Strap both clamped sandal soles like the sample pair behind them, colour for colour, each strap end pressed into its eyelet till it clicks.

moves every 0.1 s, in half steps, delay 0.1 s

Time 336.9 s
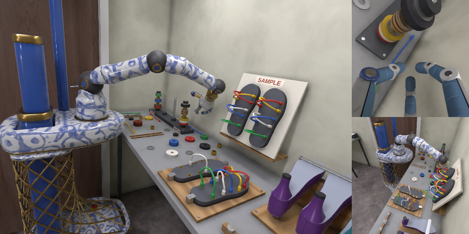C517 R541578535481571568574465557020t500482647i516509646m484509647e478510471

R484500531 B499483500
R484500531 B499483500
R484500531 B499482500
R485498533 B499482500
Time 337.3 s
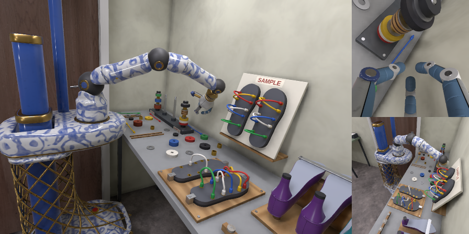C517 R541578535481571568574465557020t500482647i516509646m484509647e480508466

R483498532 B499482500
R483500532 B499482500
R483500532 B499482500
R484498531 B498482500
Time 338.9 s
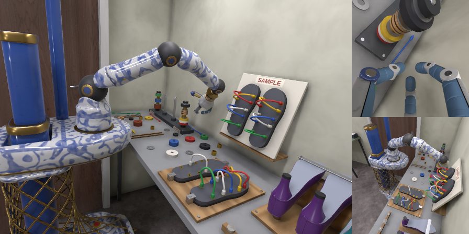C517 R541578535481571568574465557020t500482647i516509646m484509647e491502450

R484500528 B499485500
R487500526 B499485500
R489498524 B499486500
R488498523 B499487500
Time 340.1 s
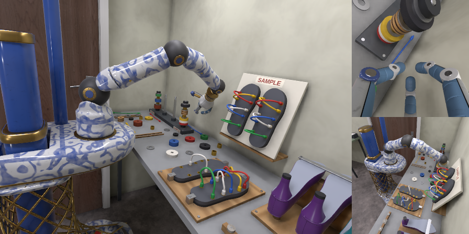C517 R541578535481571568574465557020t500482647i516509646m484509647e497501444

R493498511 B499493500
R493498511 B499494500
R495500509 B499495500
R496500508 B500495500
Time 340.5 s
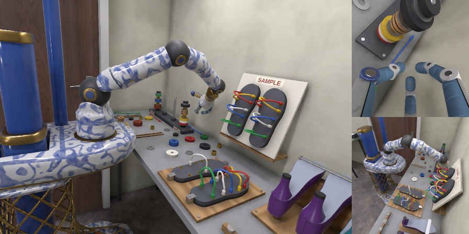C517 R541578535481571568574465557020t500482647i516509646m484509647e498501442

R497500505 B500496500
R498500504
B500499500
R500498503
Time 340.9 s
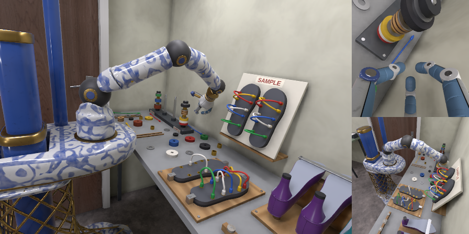C517 R541578535481571568574465557020t500482647i516509646m484509647e499501442

hold
hold
R500500503
R504508515
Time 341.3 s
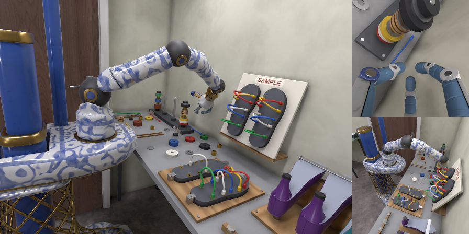C517 R541578536481571568574465557020t500482647i516509646m484509647e499501442

R506518529
R506534529
R504546517
R502534506
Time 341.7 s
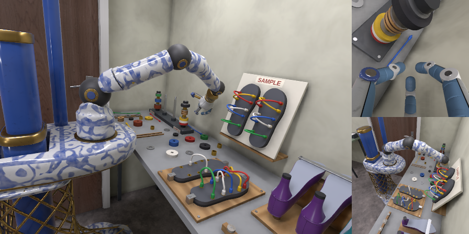C517 R542582540481571568574465558020t500482647i516509647m484509647e500505446

R501512502
hold
hold
R505522496
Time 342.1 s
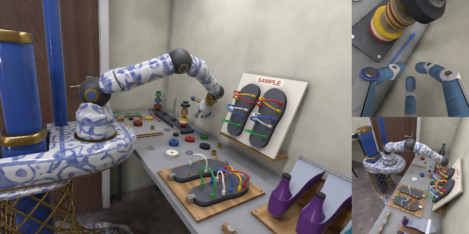C517 R542586541481571568574465557020t500482647i516509647m484509647e502507447

R511546491
R514562491
R509564492
R505558496502500499500
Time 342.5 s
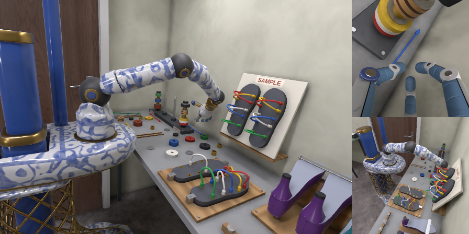C517 R544594540481571568574465558020t500482647i516509647m484509647e504513447

R502548499
R500528500
hold
hold
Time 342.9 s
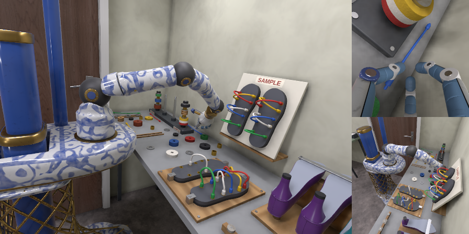C517 R544604539481571568574464557020t500482647i516509647m484509647e506519447

hold
R501512494500506500500
R502526490498510501500
R502530496500512503500
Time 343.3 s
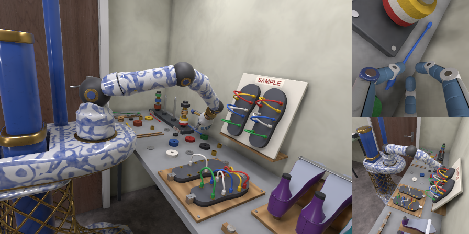C517 R545606539483571569575464555020t500482647i516509647m484509647e506519446

R500526503501512502500
R498516504500508500500
hold
hold
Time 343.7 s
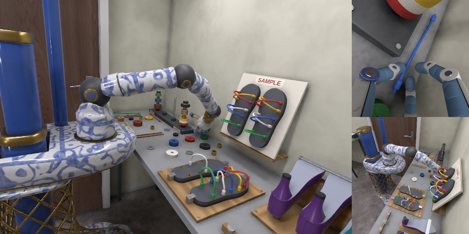C517 R545610539487571570579465550020t500482647i516509647m484509647e507521446

hold
R498500501
R498504501
R498510501500498500500
R500512500
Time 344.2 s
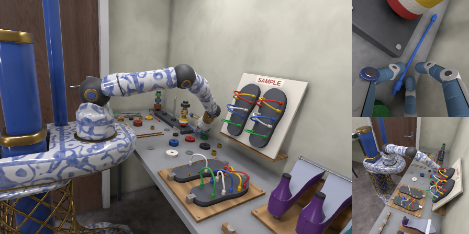C517 R545611539487571569579465551020t500482647i516509647m484509647e507521446

R500512500
R500498500
hold
hold
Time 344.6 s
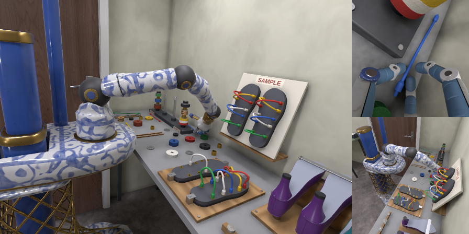C517 R544612539486571569579465551020t500482646i516509647m485509647e507522446

hold
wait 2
R500500500500500497500t500505500i496498500m504497500
R500502500i496497500
R500502500t500505500i496497500m504497500
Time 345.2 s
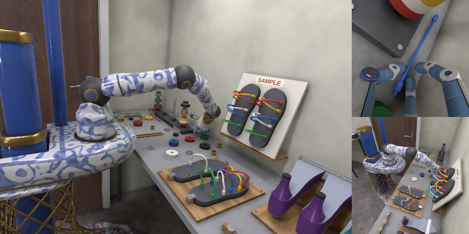C517 R544612539487571569578465551019t500483647i515509647m485509647e507522446

R500502500t500505500i496497500m505497500
R500502500t500505500i496497500m505497500
R500502500t500505500i495497500m505497500
R500502500t500506500i495497500m505497500
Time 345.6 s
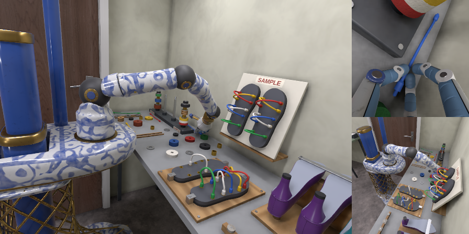C517 R545612539487571569578464551006t500489647i510506647m490506647e507522446

R500498500t500507499i495497500m506496499
R500484500t500508499i495497500m503498499
R500466500t500509498i494497499m503498498
R500442500t500511494i489494493m513492492
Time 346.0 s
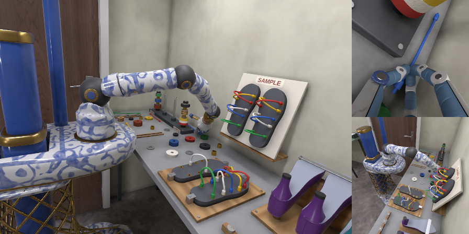C517 R545611539487571569578464551001t500492649i506504648m491506649e507521446

R500426500t500525484i472483477m531480476
R500412500t500536472i461476458m542473457
R500406500t500538468i459475451m544473450
R500410500
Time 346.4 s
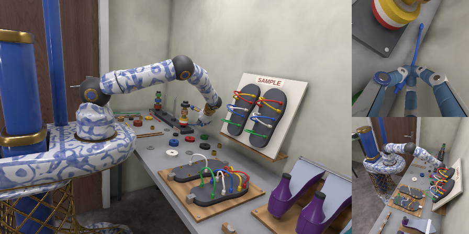C517 R545597539487571569578464551000t500494648i503503647m493506648e504512445

R500420500
R500434500
R500448500
R500472500
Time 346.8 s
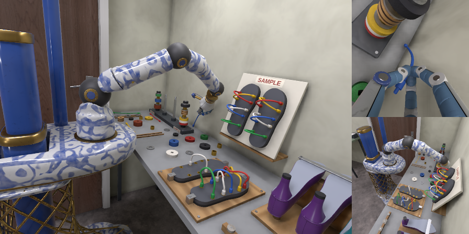C517 R545580539488571569578464551000t500494648i503503647m494505648e499502444

R500488500
hold
hold
hold
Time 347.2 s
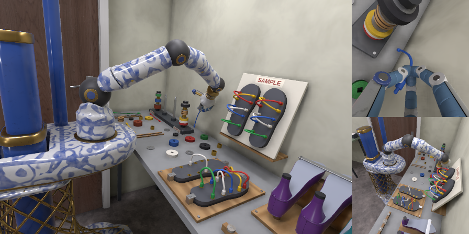C517 R545576539487571569578464551000t500494648i503503647m494505648e498500444

hold
hold
R500500500
hold
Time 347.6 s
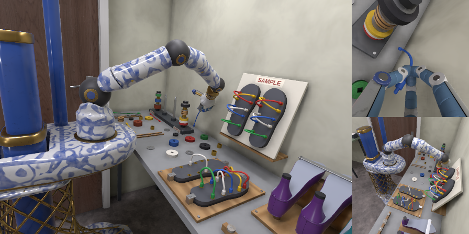C517 R544576539487571569578464551000t500494648i503503647m494505648e498500444

hold
hold
hold
hold
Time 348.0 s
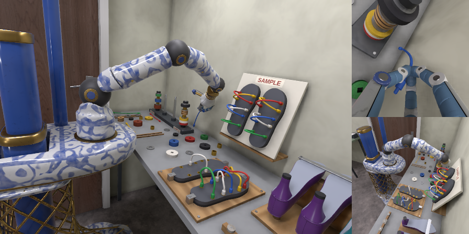C517 R545576539487571569578464551000t500494648i503503647m494505648e498500444

hold
hold
hold
hold
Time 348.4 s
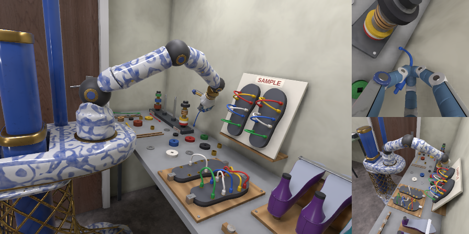C517 R544576539487571569578464551000t500494648i503503647m494505648e498500444

hold
hold
hold
hold
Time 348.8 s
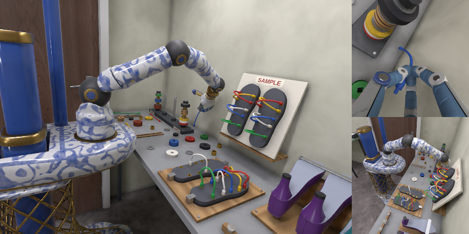C517 R544576539487571569578464551000t500494648i503503647m494505648e498500444

hold
hold
hold
hold
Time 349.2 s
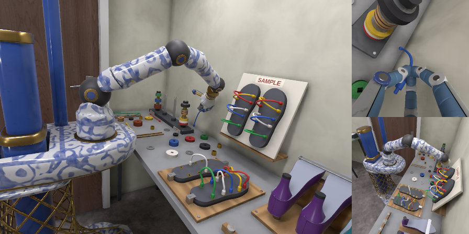C517 R544576539487571569578464551000t500494648i503503647m494505648e498500444

hold
hold
hold
R507484477499496498500
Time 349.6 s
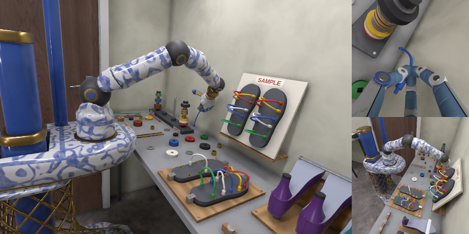C517 R544576539487571569578464551000t500494648i503503647m494505648e498500444

R513466453495490494500
R512456439490480488500
R500456440486468486500
R490464446483462485500
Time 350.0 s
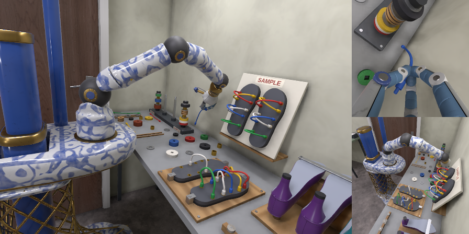C517 R546571531486574566572463558000t500494648i503503647m494505648e497497441

R481470451483460485500
R471476462484458487500
R465482467486458489500
R462486472487458490500
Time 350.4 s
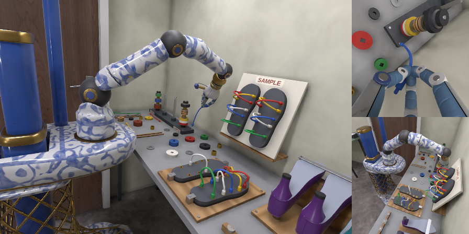C517 R542565520477582552550464579000t500494648i503503647m494505648e494492441

R457490473486456493500
R454492475488456495500
R451494478488456495500
R447496479489454496500
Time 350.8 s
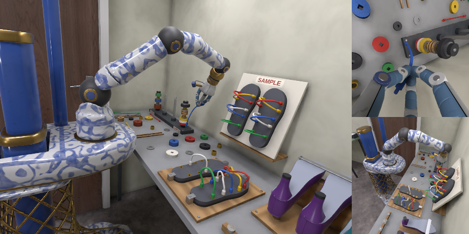C517 R534563514469588536521469593000t500494648i503503647m494505648e491489442

R445500480490454500500
R444502482491456502500i460476452
R441502481493456504500
R435504481492456506500
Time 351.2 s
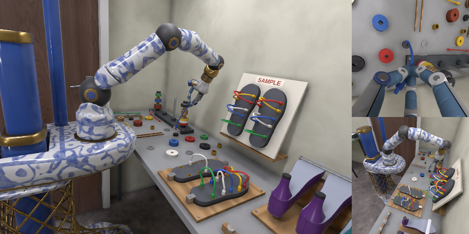C517 R522563510461590519490475596000t500494648i503503647m494505648e489487444

R431506482494456508500
R428508481495456509500
R424508480496456511500
R424512480496456514500
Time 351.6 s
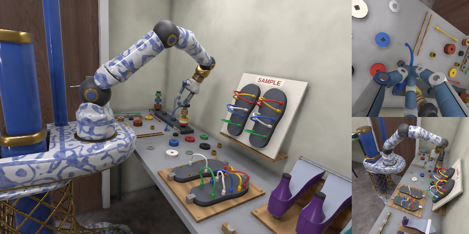C517 R508564505454589502461478589000t500494648i503503647m494505648e486485445

R422516481496458514500
R424522482497458515500
R424528482500460518500
R435546486500468516500
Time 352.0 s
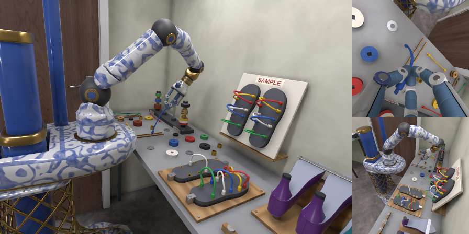C517 R491567501448584484438475574000t500494648i503503647m494505648e485484446

R447566489499478511500i460476452e526530513
R477586501498488507500
R507598512
R532600523
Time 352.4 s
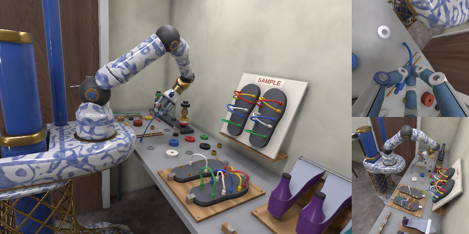C517 R481580498444579474428469562000t500494648i503503647m494505648e490490449

R543594527502502499500
R544588526
R541582521
R530568517
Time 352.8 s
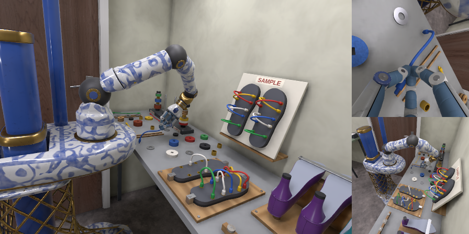C517 R488600503443578474429469563000t500494648i503503647m494505648e498506457

R520556512
R509532505
hold
R502500499
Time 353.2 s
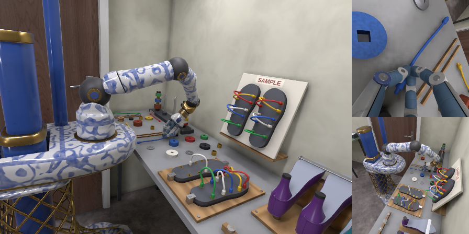C517 R493612506443578475429469563000t500494648i503503647m494505648e501516461

hold
hold
hold
hold
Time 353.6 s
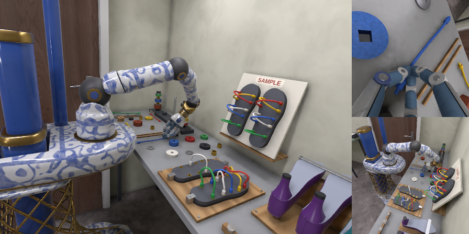C517 R493612506444579475428469563000t500494648i503503647m494505648e500515461

hold
hold
hold
hold
